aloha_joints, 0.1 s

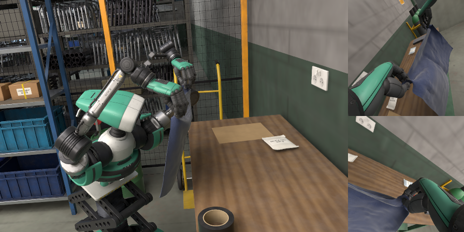R joints 153 27 -73 63 94 -90 23, 603 -90 348, 17 13 -98, 91 36 21, 0, tips 17 47 122, 21 60 126, 4 56 125, -12 51 122, -27 53 109. L joints 161 57 -59 98 105 -111 36, 391 226 351, 21 -7 -98, -93 29 -22, 0, tips 15 -45 121, 22 -58 125, 4 -58 126, -12 -51 122, -28 -54 109. Torso joints 66. Camera 1200 -800 642, -62 72 -31, 77 63 -10
[2.810, 0.986, -1.025, 1.707, 1.827, -1.945, 0.625, 0.00, 0.015, -0.045, 0.121, 0.022, -0.058, 0.125, 0.004, -0.058, 0.126, -0.012, -0.051, 0.122, -0.028, -0.054, 0.109, 2.679, 0.467, -1.271, 1.102, 1.644, -1.563, 0.407, 0.00, 0.017, 0.047, 0.122, 0.021, 0.060, 0.126, 0.004, 0.056, 0.125, -0.012, 0.051, 0.122, -0.027, 0.053, 0.109, 0.066]

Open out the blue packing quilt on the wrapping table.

[2.810, 0.986, -1.025, 1.706, 1.827, -1.947, 0.625, 0.00, 0.018, -0.063, 0.113, 0.021, -0.043, 0.119, 0.004, -0.050, 0.122, -0.012, -0.052, 0.122, -0.028, -0.055, 0.109, 2.679, 0.467, -1.271, 1.101, 1.643, -1.563, 0.404, 0.00, 0.019, 0.065, 0.112, 0.020, 0.041, 0.119, 0.005, 0.050, 0.121, -0.012, 0.052, 0.122, -0.027, 0.053, 0.109, 0.066]
